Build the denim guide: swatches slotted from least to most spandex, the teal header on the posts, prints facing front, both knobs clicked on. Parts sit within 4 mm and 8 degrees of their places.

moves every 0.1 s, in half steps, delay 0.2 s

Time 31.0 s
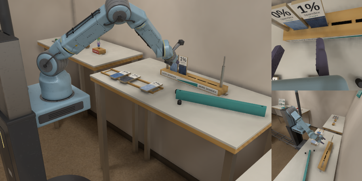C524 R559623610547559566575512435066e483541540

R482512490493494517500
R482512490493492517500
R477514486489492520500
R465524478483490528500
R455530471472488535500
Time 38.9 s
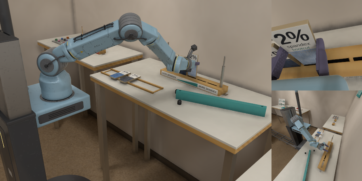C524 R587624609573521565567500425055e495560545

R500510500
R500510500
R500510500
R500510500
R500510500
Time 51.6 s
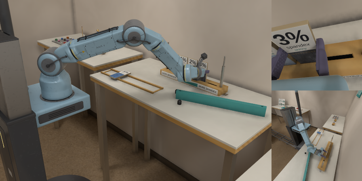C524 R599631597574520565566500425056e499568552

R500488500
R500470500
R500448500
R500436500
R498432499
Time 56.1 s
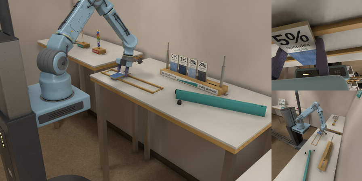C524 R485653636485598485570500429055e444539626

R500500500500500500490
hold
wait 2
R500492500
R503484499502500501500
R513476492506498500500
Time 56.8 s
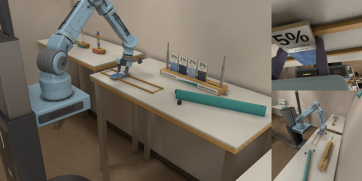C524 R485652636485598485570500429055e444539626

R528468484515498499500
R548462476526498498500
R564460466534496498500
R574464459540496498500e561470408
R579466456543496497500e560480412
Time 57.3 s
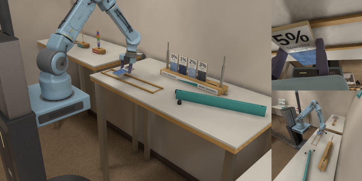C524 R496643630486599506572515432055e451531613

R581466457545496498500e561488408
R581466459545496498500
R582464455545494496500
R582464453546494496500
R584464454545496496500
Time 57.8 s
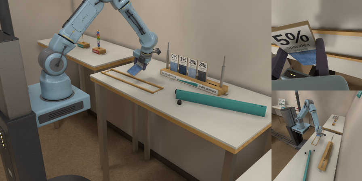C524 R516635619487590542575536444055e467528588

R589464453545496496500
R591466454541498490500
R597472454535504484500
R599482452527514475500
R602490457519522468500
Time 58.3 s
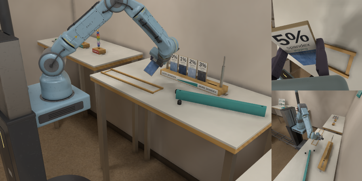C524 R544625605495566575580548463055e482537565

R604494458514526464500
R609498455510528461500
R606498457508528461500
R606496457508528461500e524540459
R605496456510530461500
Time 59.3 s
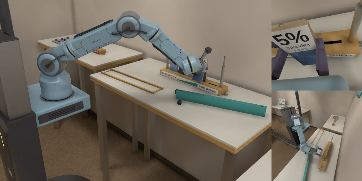C524 R598622582565529570572506431055e496561545

R546508508502510488500
R530510518
R517508520
R510506516500500500500
R506504508
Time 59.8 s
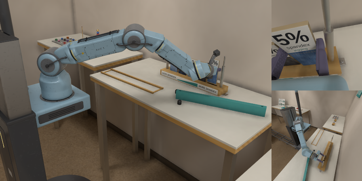C524 R609623583573521565566500425055e500572547

hold
hold
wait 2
R497504501
R497508503
R497510503502500501500
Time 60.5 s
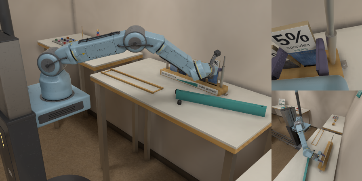C524 R610624584573521565566500425055e501573548

R499510502
R500510500
R500512500
R500512500
R500512500
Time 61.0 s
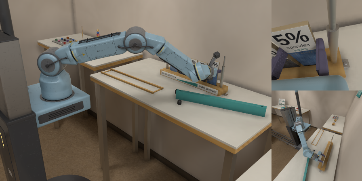C524 R610627584573521565566501425055e501575548

R500512500
R500510500
R500510500
R500510500
R498510499
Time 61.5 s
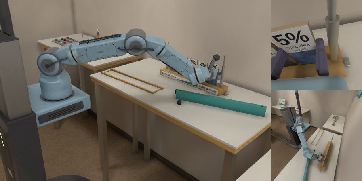C524 R610630584573521565566501425055e502577548

R498508499
R500506500
hold
hold
R500500500500498500510
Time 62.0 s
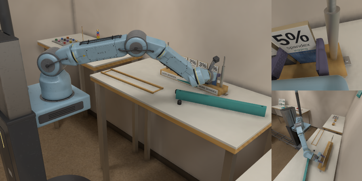C524 R610632584573521565566501425055e502579548

R500500500500500500504
R501498498500500500500
R500494500
R501488498
R500470500
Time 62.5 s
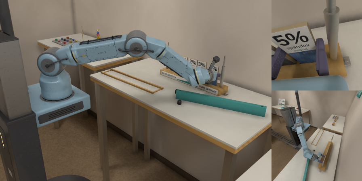C524 R610631584573520566567501426059e502579548

R500452500
R499436502
R498432499
R490452493
R480484483494498498500
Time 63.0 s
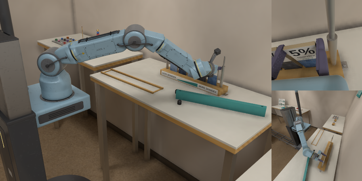C524 R610618584573520566567501426059e500570548

R472502470479488493500
R467512464463474486507
R469522465445464482500
R475530467435456479500
R477534467429450479500
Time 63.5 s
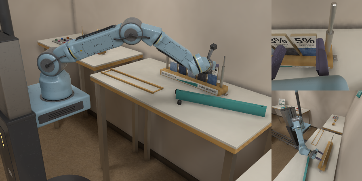C524 R602619576562535570579471445066e497564545

R478538464428450483500
R478536465429450485500
R476536465430450490472
R479536462430450494500
R479534462430448496500
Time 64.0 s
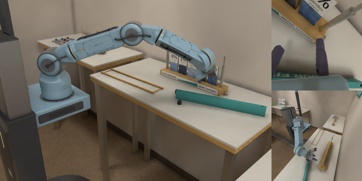C524 R596629566537572558582445516063e499567548

R477534459429448498500
R477534459430450503500
R479530460429452504500
R482530458429454506500
R485522468445464507500
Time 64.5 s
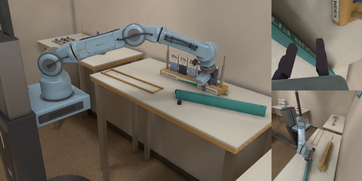C524 R590637555519596519562473574038e501571557

R490514480463478505500
R495508490480488502500
hold
hold
hold
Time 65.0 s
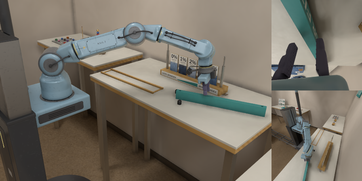C524 R588640550515599492546500589038e501573564

hold
hold
R500516500
R500532500
R500544500
R499546497
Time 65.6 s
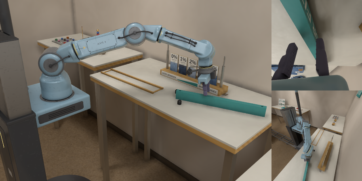C524 R588644550515599492546500589038e501574565

R497536497
R497522495500500500462
R499510497
R499504497
hold
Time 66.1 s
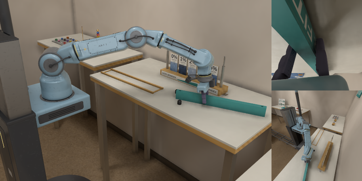C524 R587652549515599492546500589030e502577564

hold
hold
hold
hold
R500488500
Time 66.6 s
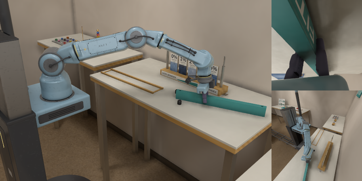C524 R587652549515599492546500589022e502577564

R498476499
R496458494500498500500
R491446489498492499500
R472452470498480499500
R451470450501466498500
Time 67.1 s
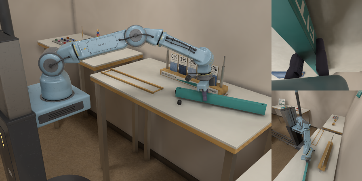C524 R586644548515599493543500590022e500572564

R434484432500454500500
R423490427498444499500
R422494435498438499500
R424494444500432500500
R428496456499428502500
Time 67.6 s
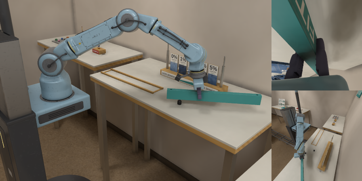C524 R569639532517599500499500600022e490549550

R438496470500428500500
R447498487498428499500e469472452
R455498502498428499500e476480465
R465498522500426500500e481488473
R476498536500426500500
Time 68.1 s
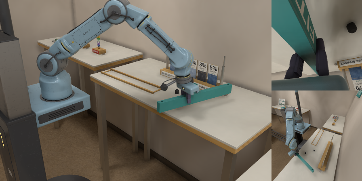C524 R553639525513599510435501576022e481540535

R487500555500428500500
R494500572500428500500
R506502586502430501500
R513502597502432501500
R519504603500438500500
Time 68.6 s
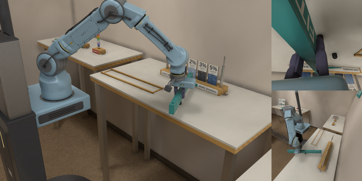C524 R549639539504599516403500523022e481540534

R524502607500442500500
R529502610502446501500
R531502607502452501500
R533502607502454501500
R535504606502458501500
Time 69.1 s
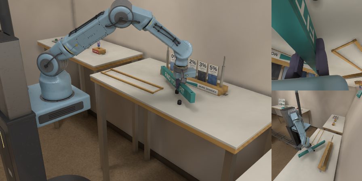C524 R555640567494599516405500468022e489548547

R534508597500464500500
R529514581501470498500
R518528554503480499500
R510540526502490501500
R505540510500496500500
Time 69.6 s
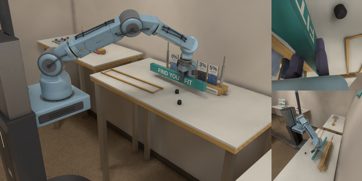C524 R563643593490599513422500437022e497562561

R501534503
R500522500
R500512500502500501517
R499506497
R499504497498500499500
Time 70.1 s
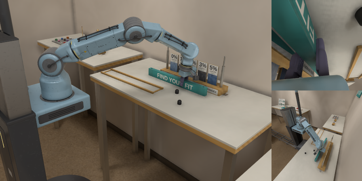C524 R564651595488598514424500435022e499568562

hold
R500500500
hold
hold
hold
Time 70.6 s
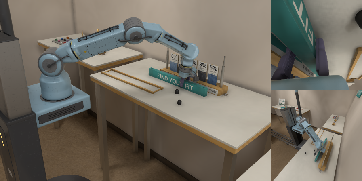C524 R564652594489598513424500435039e499568562

hold
R498490499
R496478499
R497460497
R497446497498500499500
R484452497490500497500
R469468498478498495500
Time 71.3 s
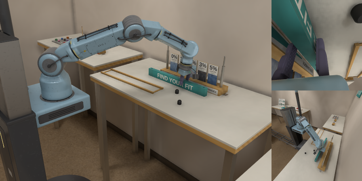C524 R563644594489599513424500435039e497562562

R449468502462498488500
R434460508449498477500
R436464523446498466500
R450478537450498461500
R469496557455496456500e442476614
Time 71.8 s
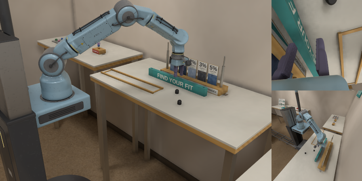C524 R551635595502598482424490435039e483542578

R487510573463494452500e454506616
R500520571474494458500
R504518554486494470500
R506512527495496484500
R503504511
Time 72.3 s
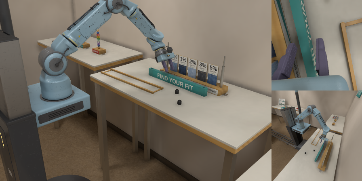C524 R546636611538579453424498435039e472543604

R501502503498500499500
hold
hold
R500510500
R500526500500502500500
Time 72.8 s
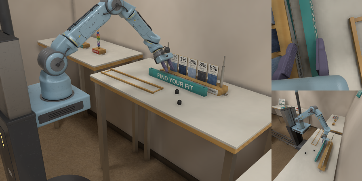C524 R547637613542576451425500434039e472544606

R502540501
R502544501
R501538503
R503526503500500500462
R505514504
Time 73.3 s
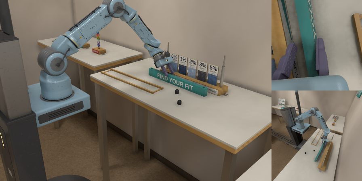C524 R547647613542576451424500435039e474550609

hold
R501502503
hold
hold
R500492500
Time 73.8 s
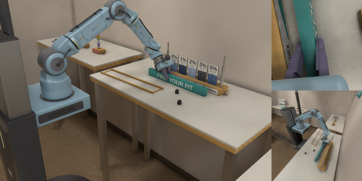C524 R548648613542576451424500435022e475551609

R500482500
R499464497
R498450493
R497430489
R499416483
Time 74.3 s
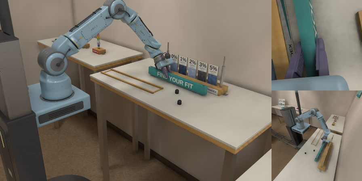C524 R547642613542577451424500435022e473547607

R502410480
R510406482
R518406489
R528408497
R539414504
